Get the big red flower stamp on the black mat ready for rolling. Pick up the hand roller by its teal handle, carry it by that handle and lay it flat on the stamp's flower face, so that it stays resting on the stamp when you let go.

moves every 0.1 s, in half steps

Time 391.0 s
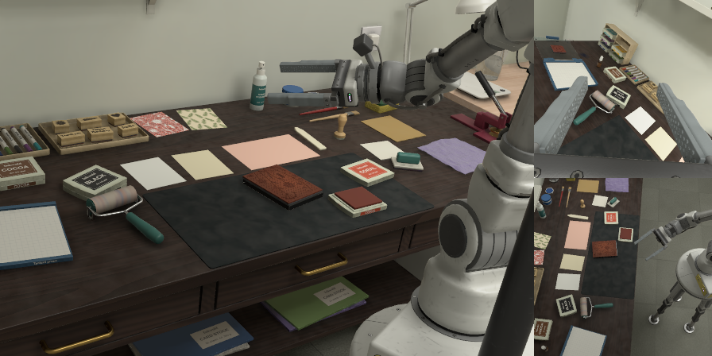C527 R515609547406521528520468593080e600544466

hold
R496504501497500499500
R489508504495500498500
R475520507490502495500
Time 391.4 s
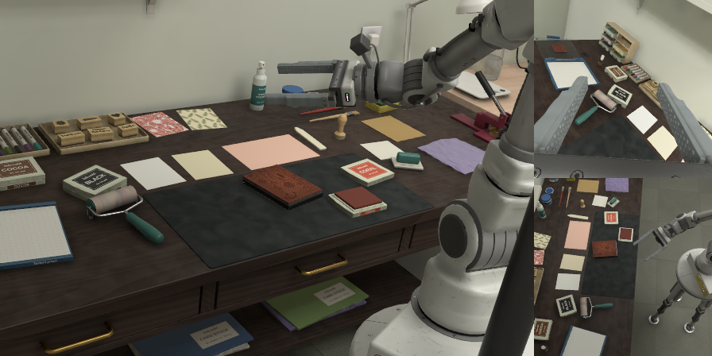C527 R514610548407523527520470593080e600544467

R460534508482504492500
R448548508476506486500
R440556509472508482500
R435564509473510480500
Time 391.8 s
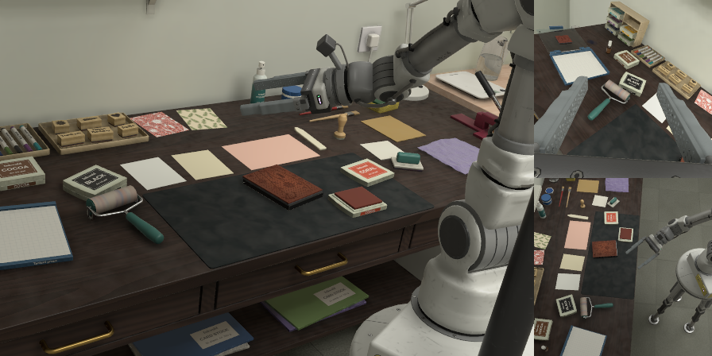C527 R503620550411536526522485596080e596543476

R433570508473512478500
R434572507474514475500
R436572506477516477500
R436576506478516476500
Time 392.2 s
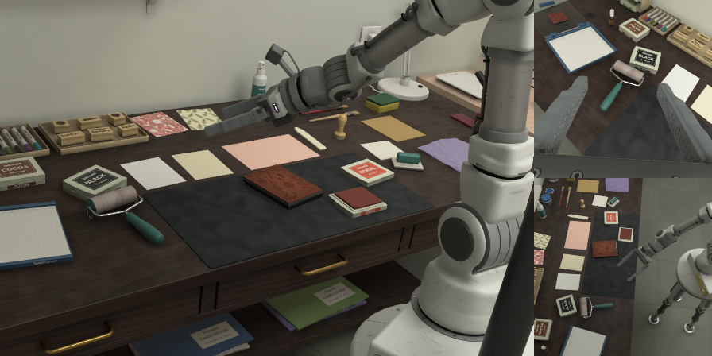C527 R489634552421555526530498595080e588543488

R436578506480518475500
R437578508482518475500
R439582507483520476500
R440584511485520478500
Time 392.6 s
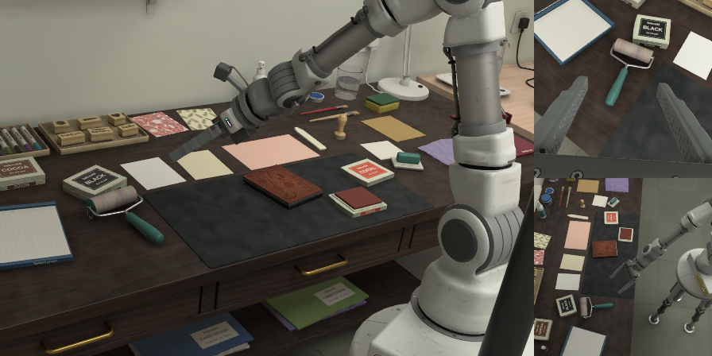C527 R477651553435571528543504590080e575548502

R443586512489522481500
R442588517493524481500
R444592516496524484500
R451590522498524488500
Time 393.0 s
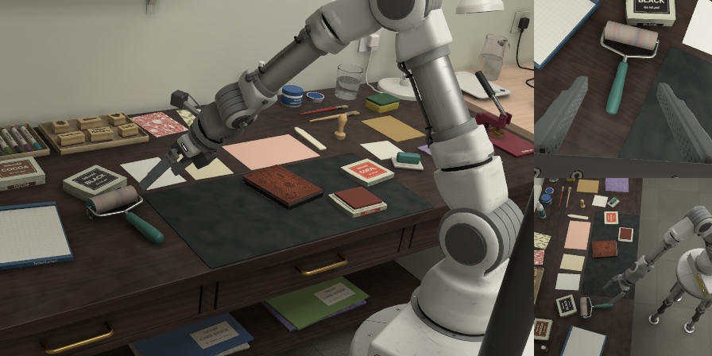C527 R465670557449580533557503582080e556558510

R455588523500522494500
R465580521503520497500
R475568518504516499500
R482546515504512501500
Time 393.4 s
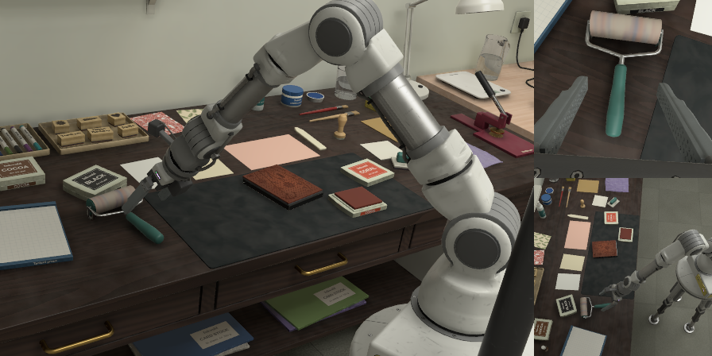C527 R459685561456580540567501574080e536570504

R490526512503508503500
R495514504503504501500
hold
hold
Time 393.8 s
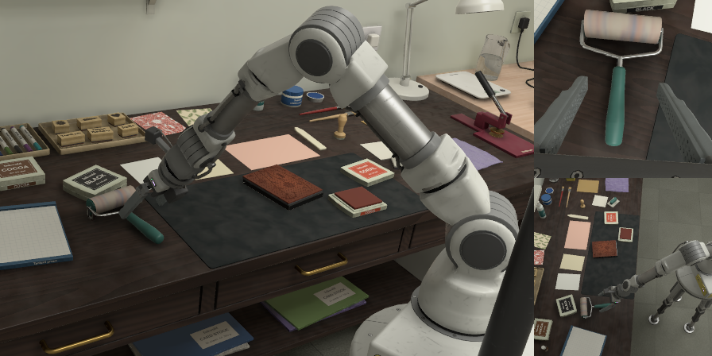C527 R458688562456580542569500572080e529574497

hold
R498500501
R492504503
R487508505500500500483
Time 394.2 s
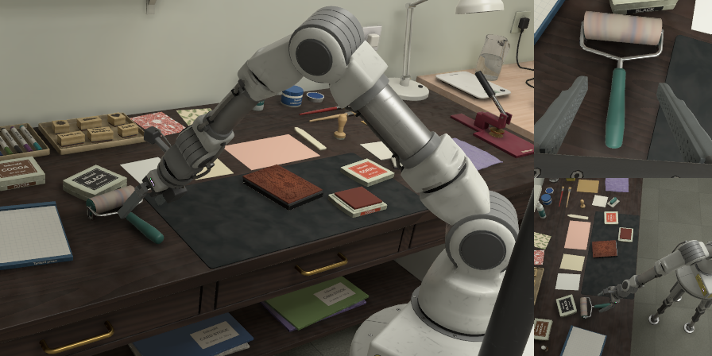C527 R457688562456580542569500572080e529575498

R483520506
R482530509501500502471
R485534505
R490528502
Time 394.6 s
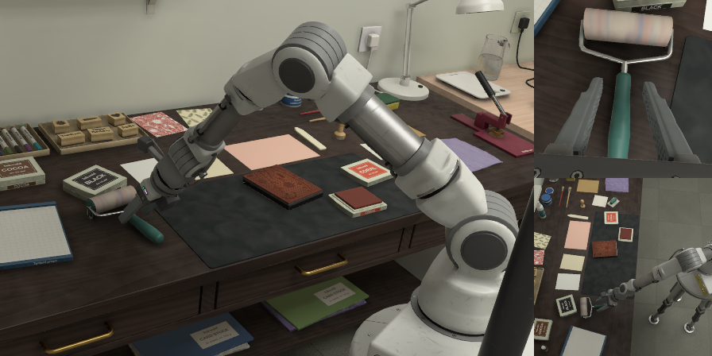C527 R454694563456579542569500572046e524581496

R497518503
R498512501
hold
hold
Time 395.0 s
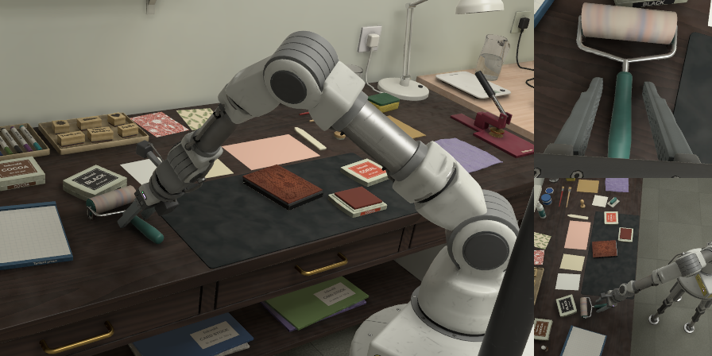C527 R454696564456579542569500572046e521584494

hold
R500500500500500500460
R500500500500500500460
R500500500500500500460
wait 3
R500500500500500500460
R500500500500500500472
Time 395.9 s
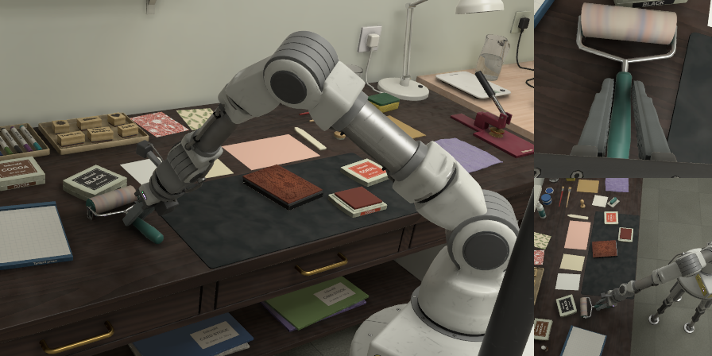C527 R454696564456579542569500572020e521584494

hold
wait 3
R502492499
R503482501
R508464505
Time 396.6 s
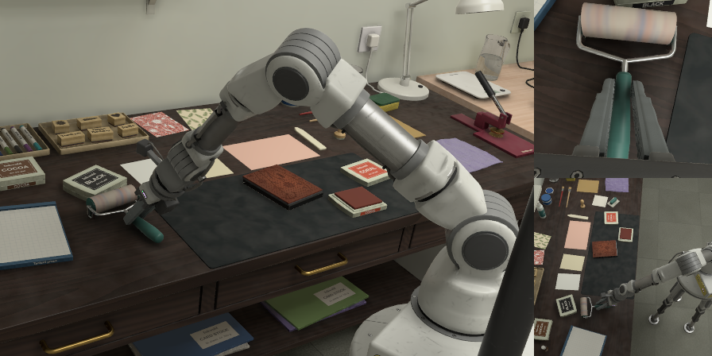C527 R454695563456579542569500572019e523582495

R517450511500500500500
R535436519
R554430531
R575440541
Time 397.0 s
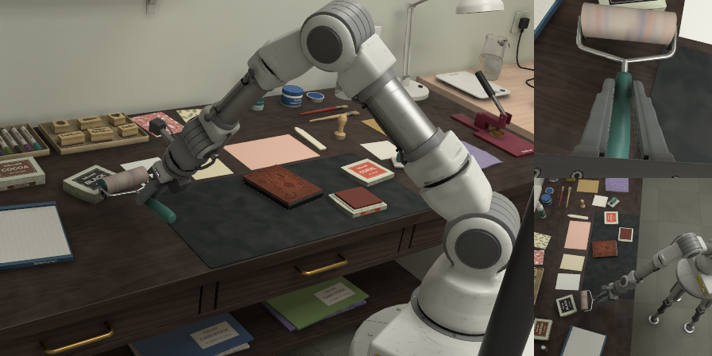C527 R460684567456579542569500572019e535571505

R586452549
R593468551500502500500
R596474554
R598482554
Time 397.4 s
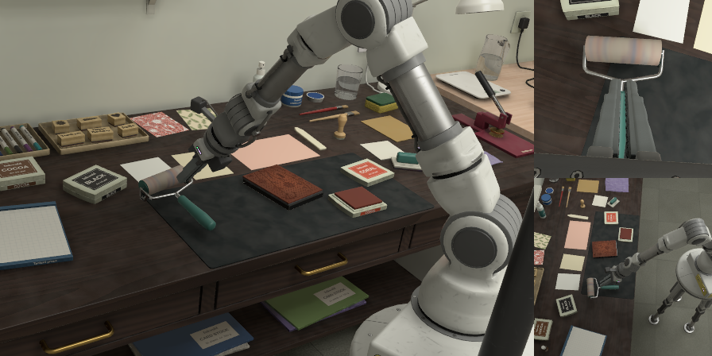C527 R479676577456579542570500572000e546563507

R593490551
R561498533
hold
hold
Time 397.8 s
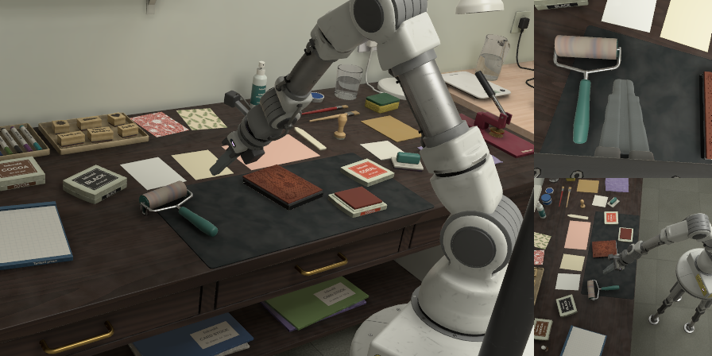C527 R492674584456579542570500572000e550561507

hold
R493504494500500500540
R484508487500498500540
R469520473500498500540
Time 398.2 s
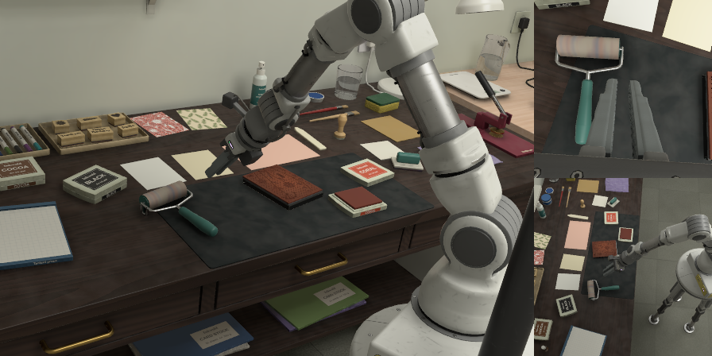C527 R490675582456579542569500572020e549561507

R457530463500498500500
R451548460500496500500
R460558468
R473564480
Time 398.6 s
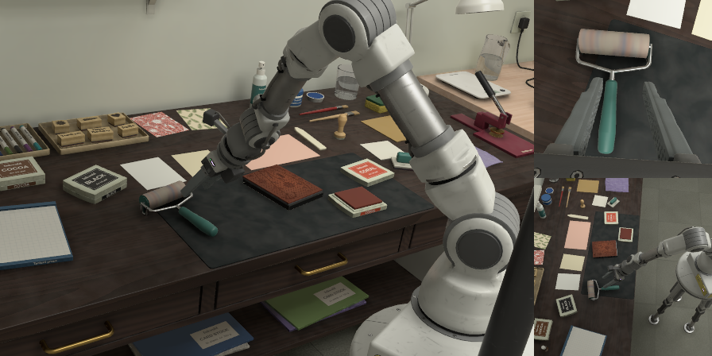C527 R482684576455579541568500573046e537568501

R484558487502498499500
R492550495
R497538497500500500500
R499526498
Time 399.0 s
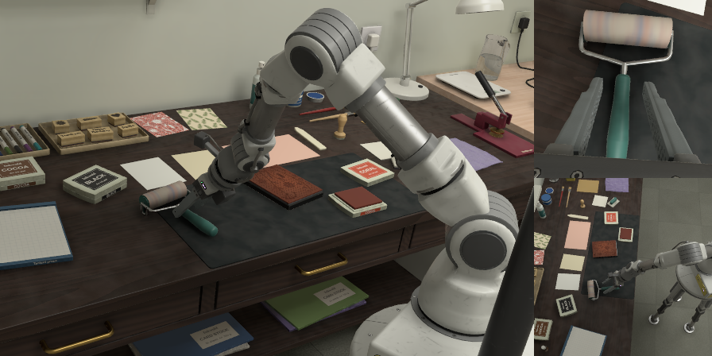C527 R479694574455579541567500574046e528577498

R500516500
hold
R500502500
hold
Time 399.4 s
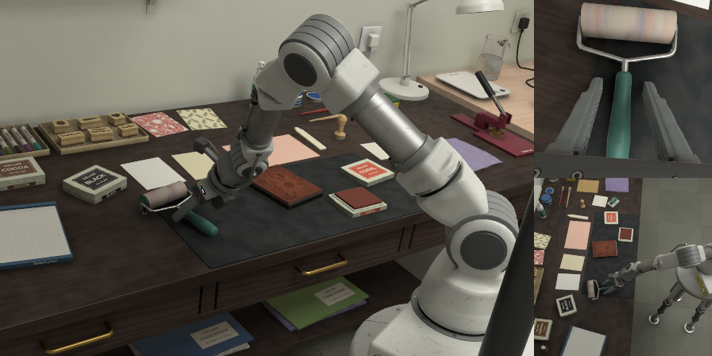C527 R479696574455579541568500574046e526578498

R502500499500500500460
R500502500500500500460
R500502500500500500460
R500500500500500500472
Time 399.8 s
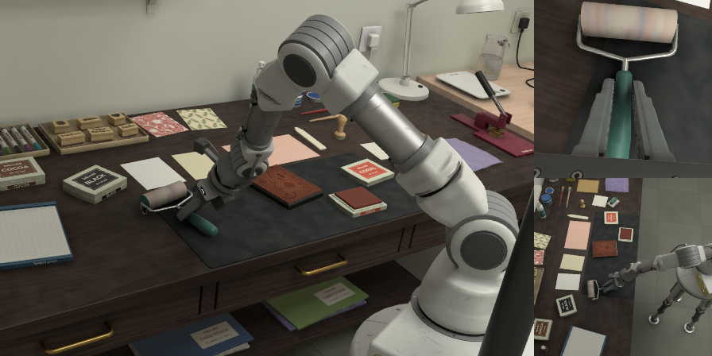C527 R479696574455579541567500574020e526579498

hold
R500500500
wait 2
R500492500
R503482501
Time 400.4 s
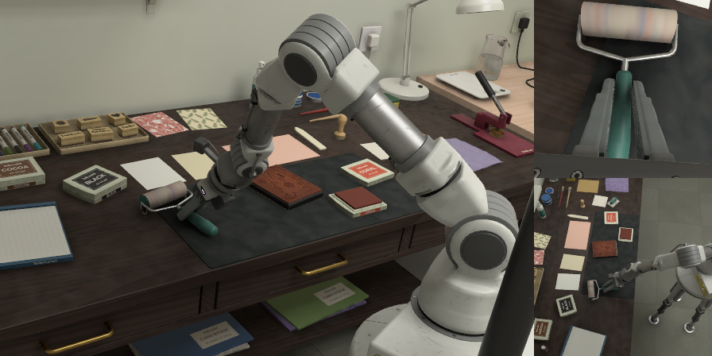C527 R480696574455579541568500574020e526578498

R506464504
R511450507
R525434516
R544428527501502502500
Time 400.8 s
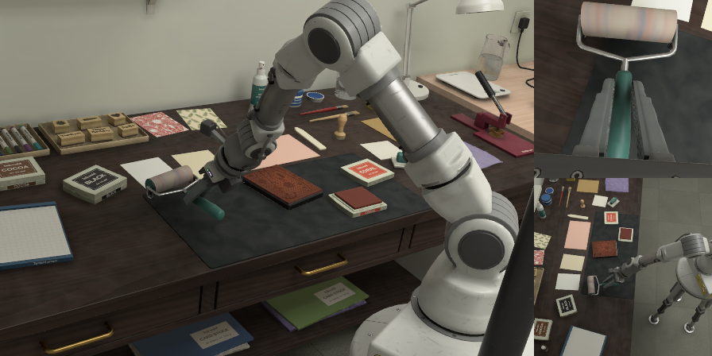C527 R483685576455579541568500574020e534570500

R566434540
R581450547501502502500
R590466554501502502500
R593476557501504502500
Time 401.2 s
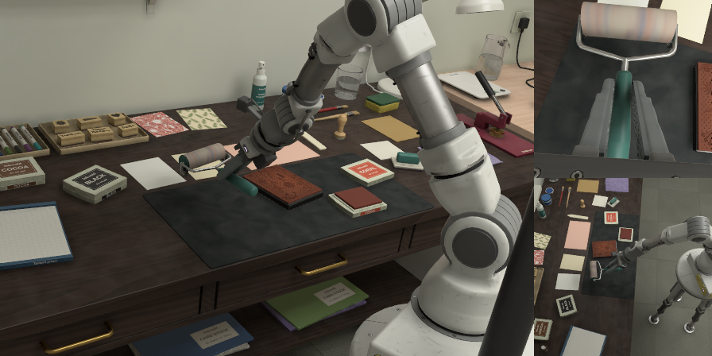C527 R500676585455579542569501573020e548561506

R593486557
R593494557501504502500
R596502559
R595508557501504502500
